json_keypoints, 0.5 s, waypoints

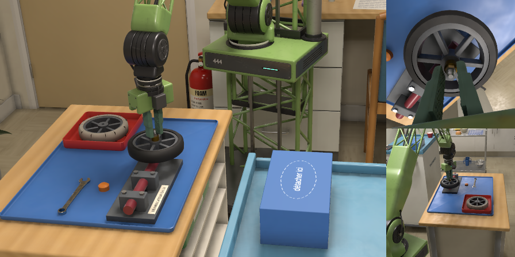R 825 105 848, 0 0 -100, -94 33 0, 20. Base. Camera 2039 1010 1600, -75 -49 -44, -52 85 -6
{"arm": {"points": [824.9, 105.0, 967.8, 843.5, 98.2, 847.8, 805.9, 111.2, 847.8]}, "base": [0.0, 0.0, 0.000]}

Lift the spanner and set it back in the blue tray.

{"arm": {"points": [824.8, 105.0, 1000.1, 848.6, 96.3, 880.1, 800.6, 113.0, 880.1]}}
